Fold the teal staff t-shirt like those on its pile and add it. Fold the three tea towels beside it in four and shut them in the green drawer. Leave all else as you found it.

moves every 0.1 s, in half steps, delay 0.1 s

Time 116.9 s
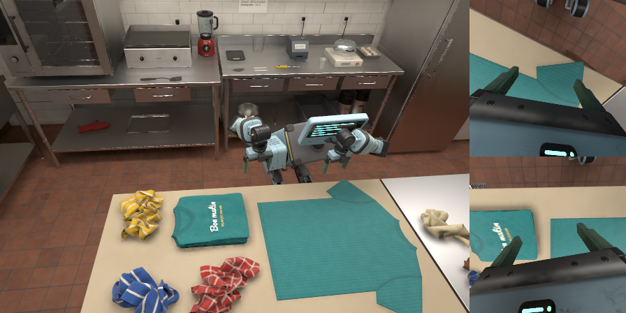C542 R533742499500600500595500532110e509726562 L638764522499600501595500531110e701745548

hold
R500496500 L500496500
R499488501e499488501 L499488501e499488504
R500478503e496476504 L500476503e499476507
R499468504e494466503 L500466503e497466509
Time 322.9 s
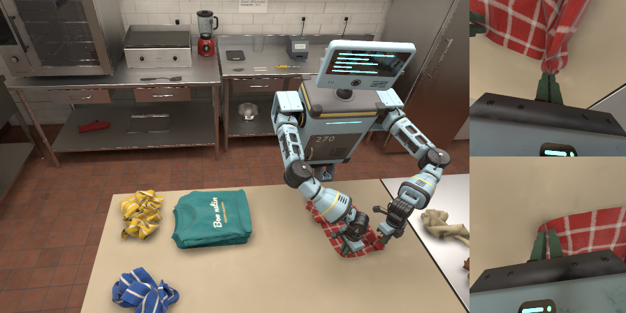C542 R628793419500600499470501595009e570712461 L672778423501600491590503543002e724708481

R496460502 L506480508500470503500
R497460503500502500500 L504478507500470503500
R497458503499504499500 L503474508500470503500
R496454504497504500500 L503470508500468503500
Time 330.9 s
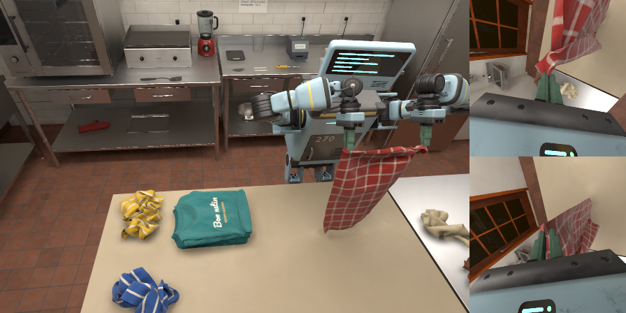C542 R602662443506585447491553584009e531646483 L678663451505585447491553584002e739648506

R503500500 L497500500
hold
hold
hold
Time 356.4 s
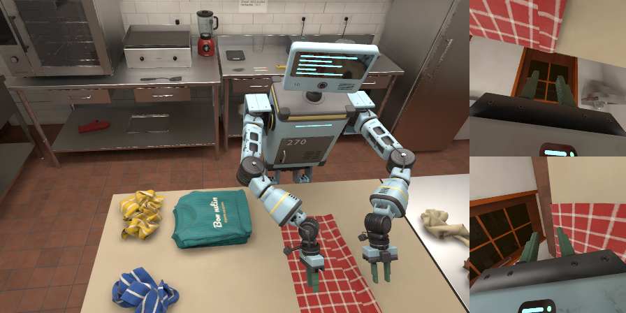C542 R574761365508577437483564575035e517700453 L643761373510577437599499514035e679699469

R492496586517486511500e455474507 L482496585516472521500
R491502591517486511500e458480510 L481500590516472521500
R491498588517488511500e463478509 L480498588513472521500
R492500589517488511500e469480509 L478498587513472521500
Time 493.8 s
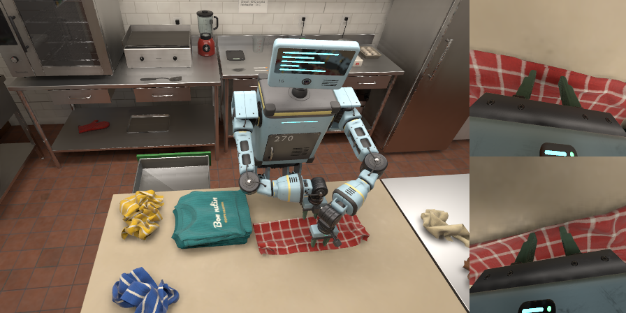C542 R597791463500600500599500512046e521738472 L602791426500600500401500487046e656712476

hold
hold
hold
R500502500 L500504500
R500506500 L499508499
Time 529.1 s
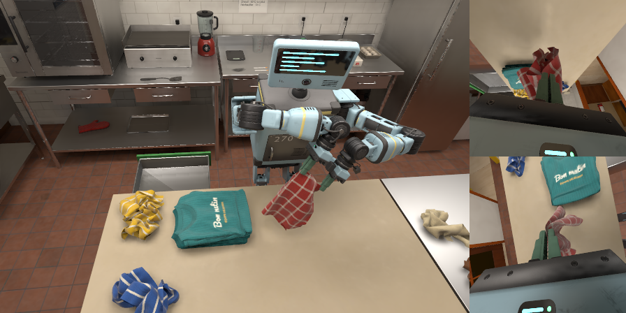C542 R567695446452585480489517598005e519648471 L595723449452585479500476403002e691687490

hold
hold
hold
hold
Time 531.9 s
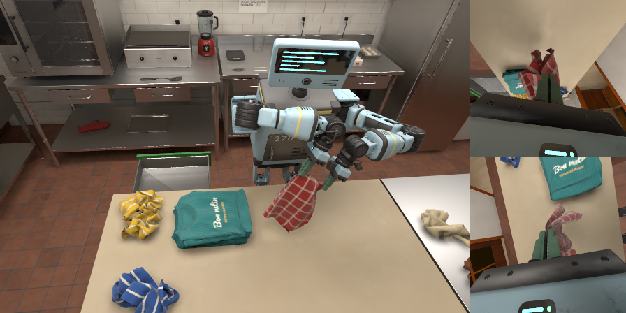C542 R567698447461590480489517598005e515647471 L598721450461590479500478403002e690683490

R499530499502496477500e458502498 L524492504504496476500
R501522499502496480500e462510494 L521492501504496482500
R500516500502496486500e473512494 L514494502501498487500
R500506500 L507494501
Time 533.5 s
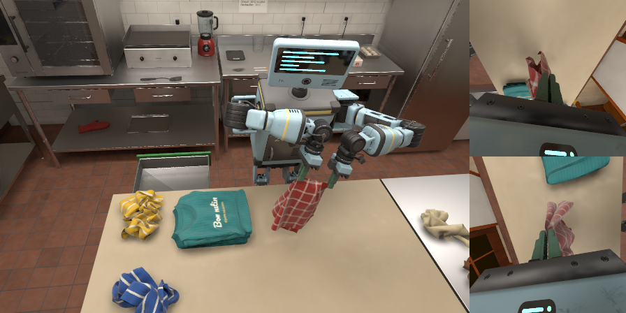C542 R567705447478595480489517598005e505648471 L603720450478596481498480402002e686676488

hold
hold
hold
hold
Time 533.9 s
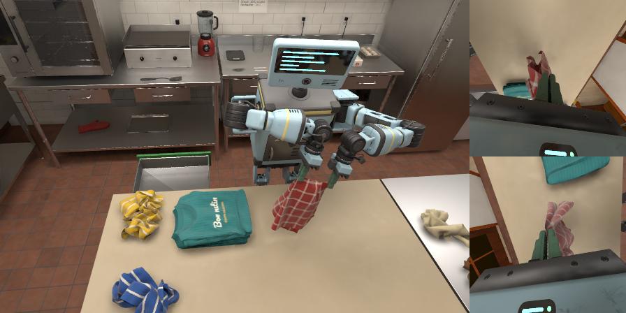C542 R567705447478595480489517598005e505648471 L603720450478596481498480402002e686676488

hold
hold
hold
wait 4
R500500503500508497500 L498502493500506500500
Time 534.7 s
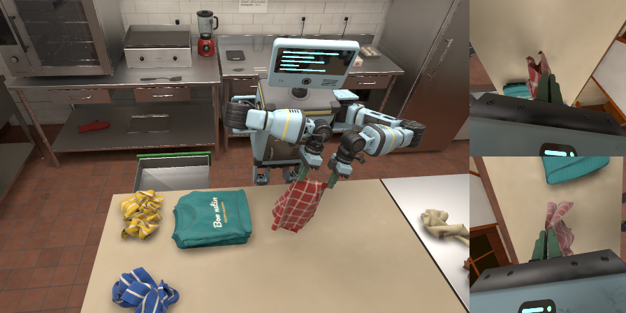C542 R567705447478595480489517598005e505648471 L603720450478596481498480402002e686676488

R497502506498516496500 L497502483500514497500
R495504509500522494500 L494504475500520494500
R493504510500528492500 L492504470498524493500
R493504510498532490500 L489504468500528492500
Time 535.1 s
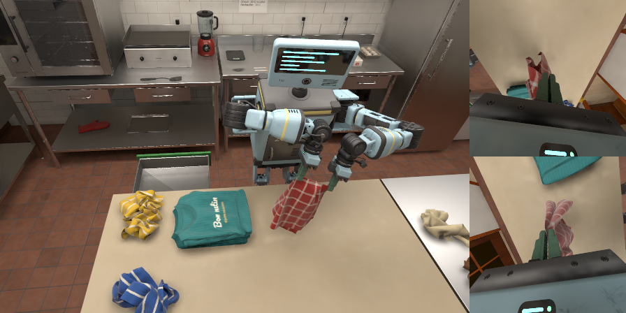C542 R567705448478596483503518598005e504648471 L602720446479596484486480403002e684677487

R496504510498534490500e489494506 L489502468500528492500
R497504509500534492500e494492506 L489504468498528493500
R497504509500532492500 L488504469498528493500
R499500507498532490500 L485500469497528492500
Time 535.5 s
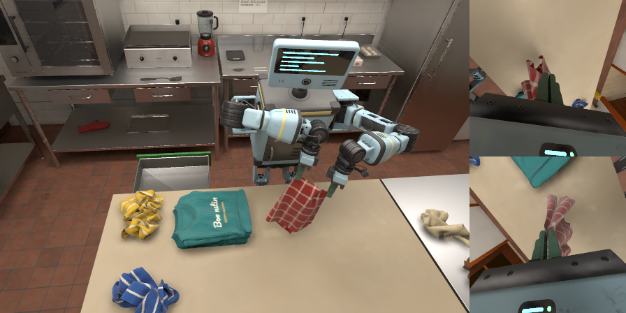C542 R566706450481597487529518594005e502647472 L600721439481597488464481408002e678678483

R500506506500532492500 L484506471500530492500
R500502503500532494500 L484502471500530494500
R501502501498532496500 L482502472498530496500
R503502503498534496500e507492504 L481504474498530496500
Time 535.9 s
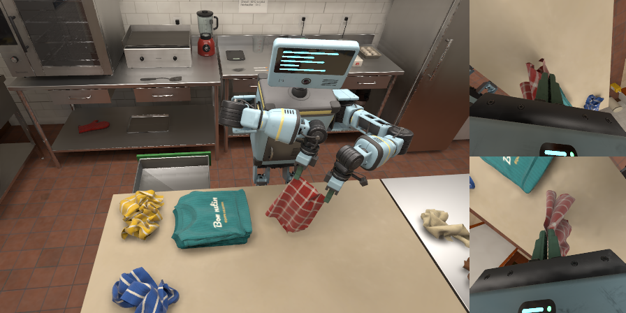C542 R566707451484598491553516583005e501647473 L596722432484598491444484419002e670678479

R503502503501534496500 L478502474500530497500
R504502504500532494500 L475502474500530497500
R506504503498532496500 L475504474500530497500
R507502504500534497500 L475502474500530497500
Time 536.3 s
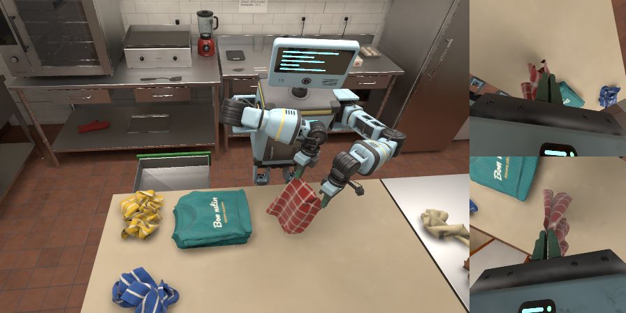C542 R567708452485599495573515567005e501646473 L591722427484599495426485434002e661679476

R507502504501532496500e510492504 L474500475500530497500
R506502503500526497500 L478502482500524497500
R506500503500518497500 L484500488499516499500
R503500503499510499500 L493500493499508499500
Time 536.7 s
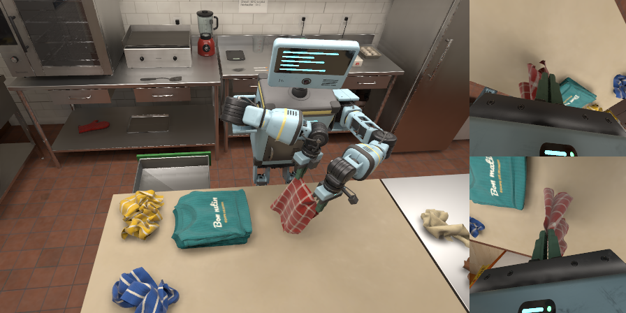C542 R568708452486599498586513549005e503644474 L586723422486599499414487450002e651680474

L497500497
R500500500500500500500
hold
hold
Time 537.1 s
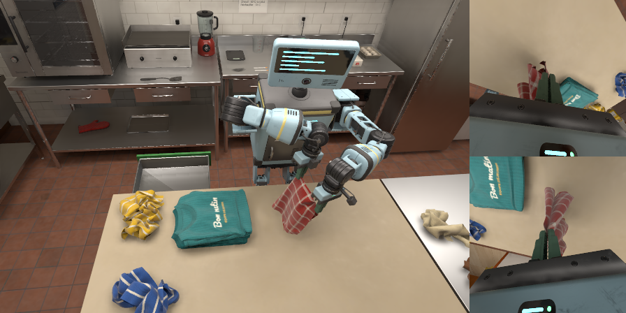C542 R568708453486599499587513547005e503644474 L585723421486599499413487452002e649679473

hold
L500500500500502500500 B495498500
B484494500
B471489499
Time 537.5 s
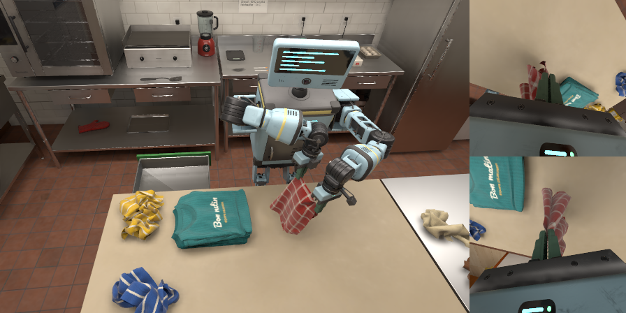C542 R568708453486599499587513547005e503644475 L585723422486599499413487453002e649679474

L495494511 B459484499
B450481499
B446480498
B446480498
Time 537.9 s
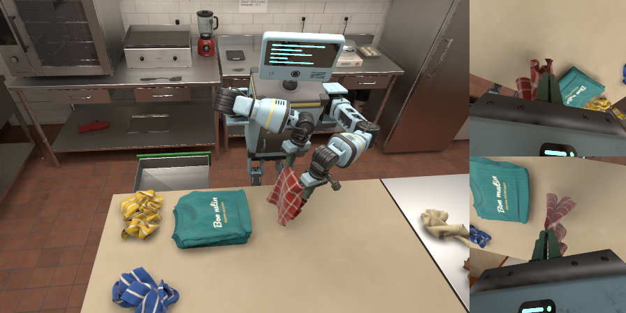C542 R558708472486599499588513547005e495644490 L575723441486599499413487453002e641679490

B451481499
B460484499
B472489499
B485494500
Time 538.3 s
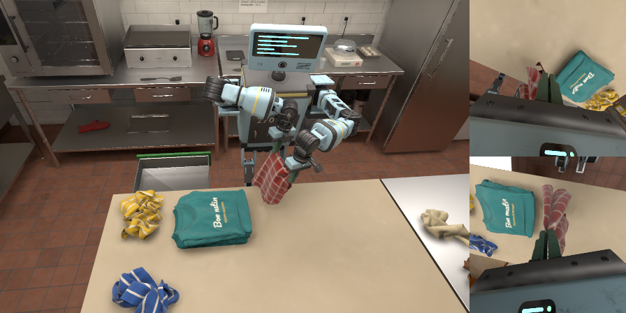C542 R547708493487599498588513546005e483644512 L564722461486599498412487454002e630679510

hold
hold
hold
hold
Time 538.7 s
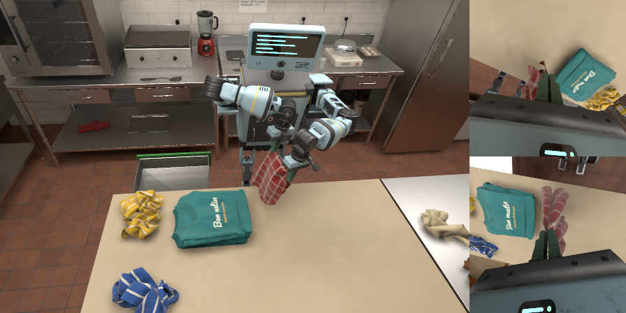C542 R547708493486599499588513546005e481644515 L564723462486599499412487454002e628679514

hold
hold
hold
hold
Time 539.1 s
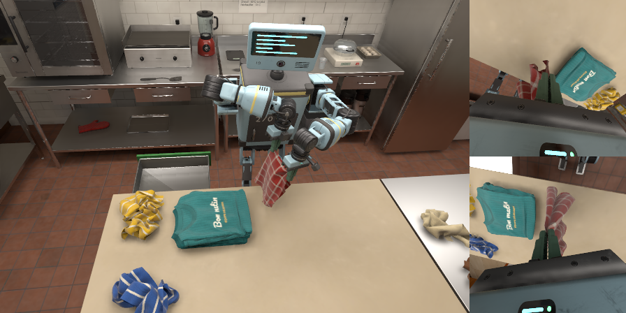C542 R547708494486599499588513546005e482644515 L563723462486599499412487454002e628679514

hold
hold
R506512503 L506510503
R513526504 L513526504
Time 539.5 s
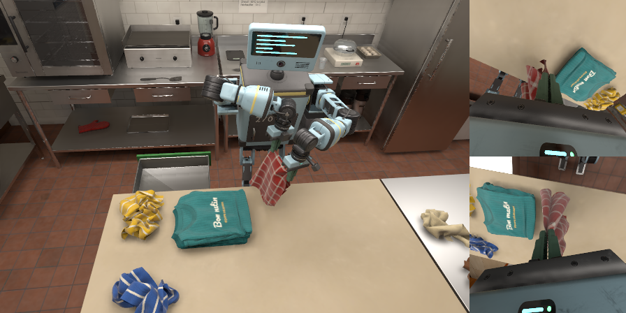C542 R547708494486599499588513546005e482644515 L563723462486599499412487454002e628679514

R521540509500498500500 L523542508
R527550512 L529550511
R530554515 L531554513500498500500
R533552515e535514489 L533554515
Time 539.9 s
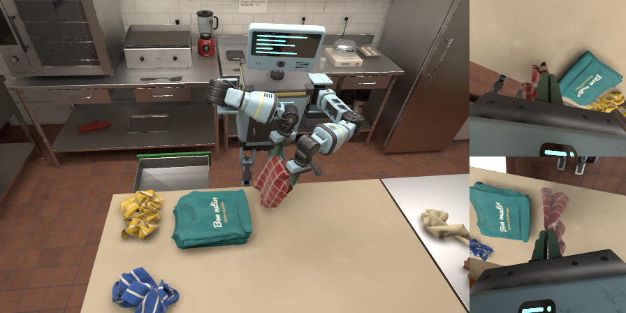C542 R552718496486599499587513547005e486647513 L569732464486599499413487453002e634684514

R534552516e539514491 L533552515
R534550516e537516491 L534550516
R534550519 L536550517
R536548520 L537548519
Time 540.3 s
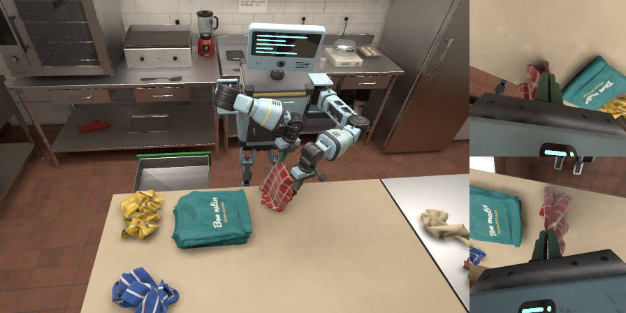C542 R559729499486599498587513547005e494651510 L576744468486599499413487453002e643690516

R537550522 L537550522
R537546522 L539546520
R539544523501498499500 L537544522
R539542523 L537542522
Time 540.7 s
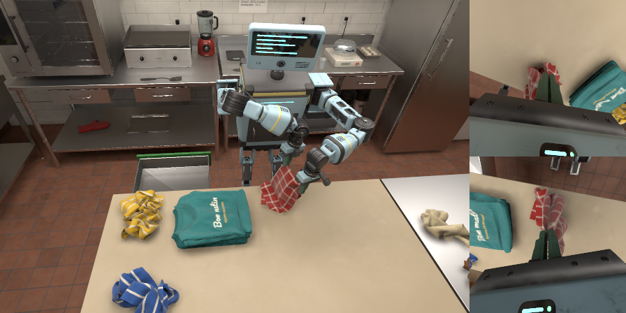C542 R567740504486599499587513547005e503656508 L584755472486599499413487453002e652695520

R532534519e540514502 L532534519
R523524514 L523524514
R512512508 L512512508
hold
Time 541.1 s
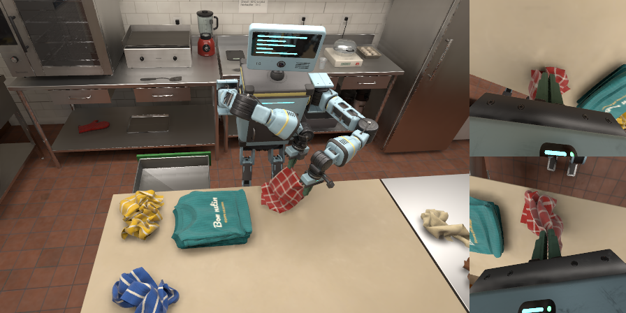C542 R574747507486599499587513547005e512660508 L591761476486599499413487453002e659699523

L499500499
hold
hold
hold
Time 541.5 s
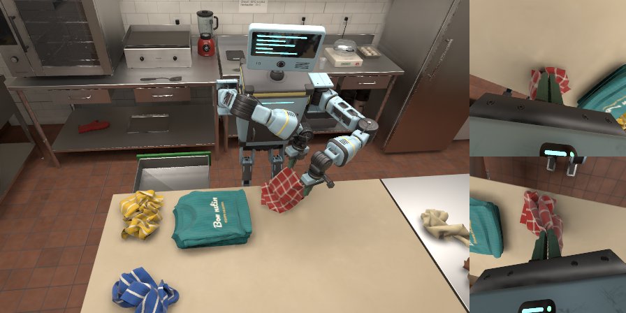C542 R574747507486599499587513547005e512661508 L591761476486599499413487453002e659699523

hold
hold
hold
hold
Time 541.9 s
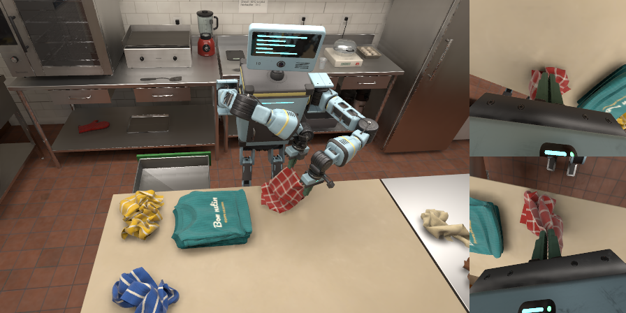C542 R574747508486599499587513547005e512661508 L591761476486599499413487453002e659699523

hold
hold
hold
hold
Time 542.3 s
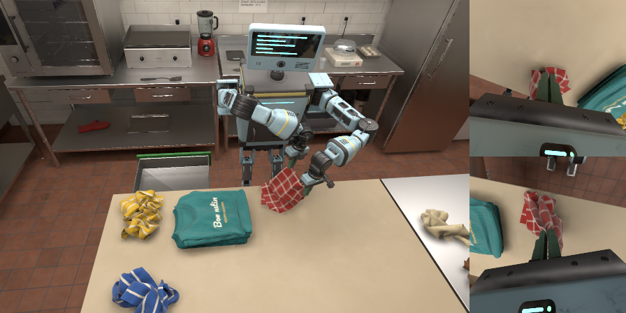C542 R574747508486599499587513547005e512661508 L591761476486599499413487453002e659699523

hold
hold
hold
hold
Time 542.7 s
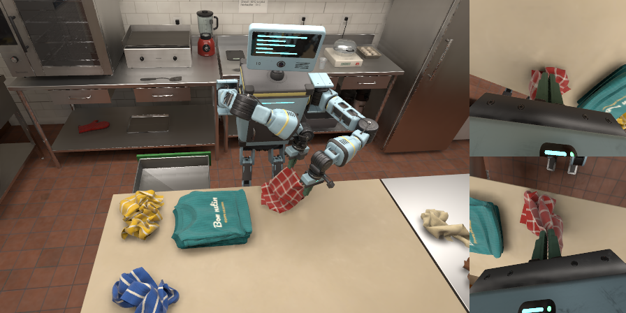C542 R574747507486599499587513547005e512661508 L591761476486599499413487453002e659699523

B500503500
B499508500
R503500500 B498512500
B498516500
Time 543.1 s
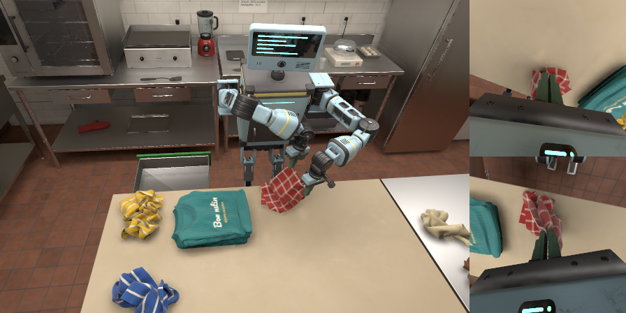C542 R575747508486599499587513547005e514661508 L592761476486599499413487453002e661699524

B497519500
B496523500
B496526500
B496529500
